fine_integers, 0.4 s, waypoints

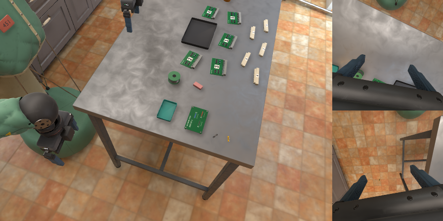R 557 -464 131, 0 0 -100, 0 100 0, 110. L 635 90 185, 0 0 -100, 0 100 0, 110. Camera 896 -697 830, -7 51 -86, 98 17 2
55748,-46402,13149,17,-31405,-20,11000,63497,8992,18510,8,-31404,-13,11000

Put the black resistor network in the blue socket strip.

56635,-46040,13586,1260,-31742,-192,7000,64861,7691,18497,-416,-31541,164,7000
